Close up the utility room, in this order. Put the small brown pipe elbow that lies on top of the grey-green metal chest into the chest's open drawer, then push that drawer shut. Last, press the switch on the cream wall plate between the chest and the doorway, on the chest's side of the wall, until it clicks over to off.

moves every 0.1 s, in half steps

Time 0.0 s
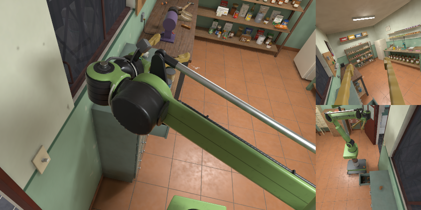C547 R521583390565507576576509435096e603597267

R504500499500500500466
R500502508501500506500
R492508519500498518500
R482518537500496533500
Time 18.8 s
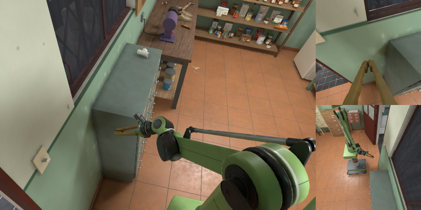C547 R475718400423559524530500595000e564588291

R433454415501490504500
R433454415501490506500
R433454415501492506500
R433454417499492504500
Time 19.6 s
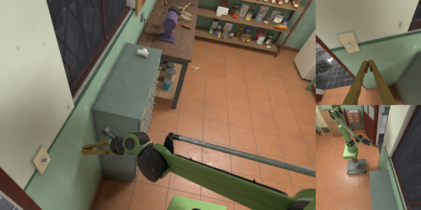C547 R444700363420557517520500598000e585592268

R432470421499496504500
R438474431499496504500
R453482448
R468488465
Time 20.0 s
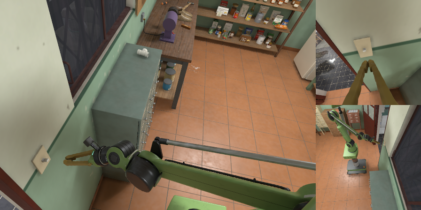C547 R432696350419557516519500598000e592593271

R485492483
hold
hold
hold
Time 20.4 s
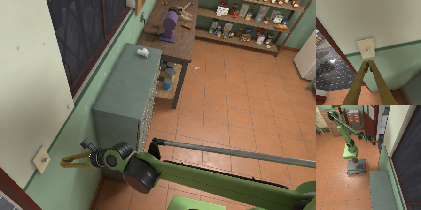C547 R431696348419556515518500598000e592593273

hold
hold
R504496501
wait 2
R487490504
R470484508
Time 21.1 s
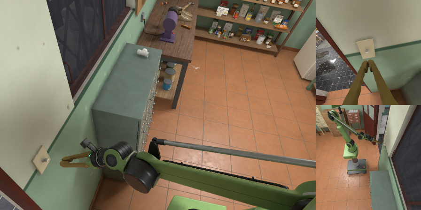C547 R430695348419556515518500598000e591592273

R451480513
R442478513
R441482511
R449494510
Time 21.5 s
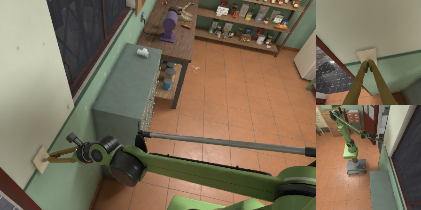C547 R418692351419556515518500598000e583590280

R468508506
R487518504
R498520502
R502520500
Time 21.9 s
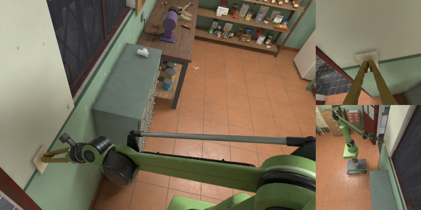C547 R413695352419556515518500598000e576589284

R502518500
R502518502
hold
R502502500
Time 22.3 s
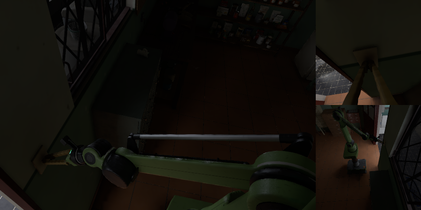C547 R413699352418556515518500598000e573589285

hold
hold
R516492499
R531486496500500500540
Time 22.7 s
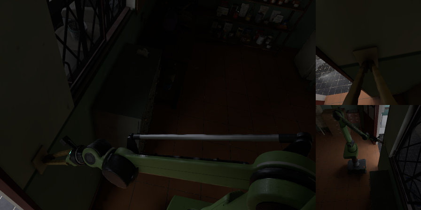C547 R413699352419556515518500598000e574589285

R553478490500500500540
R565472489500500500540
R580470485500500500540
R589468485500500502540
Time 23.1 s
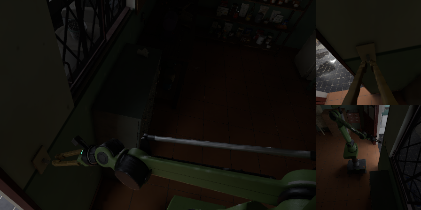C547 R426694350419557515518500598012e589592275

R582472486500500502540
R572476488500500500540
R551482492500500500540
R536486495500500500540
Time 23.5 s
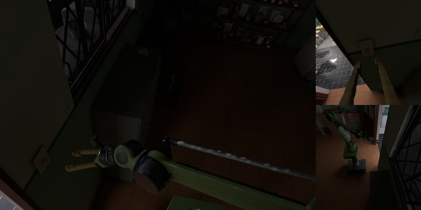C547 R440690347419556515518501598048e604598262

R519492498500500500540
R510496500502500500539
hold
hold
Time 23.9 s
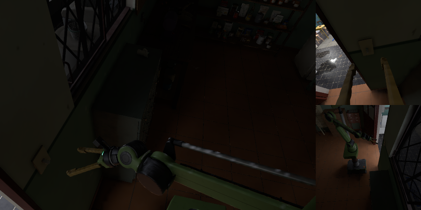C547 R442689346419556515518500598079e606599260

hold
hold
hold
hold
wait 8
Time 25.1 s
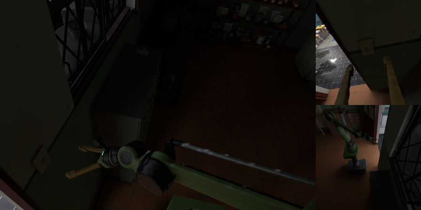C547 R442689346419556515518500598096e606599260

hold
hold
hold
hold
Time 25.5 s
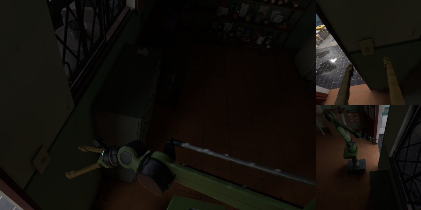C547 R442689346419556515518500598096e606599260

done
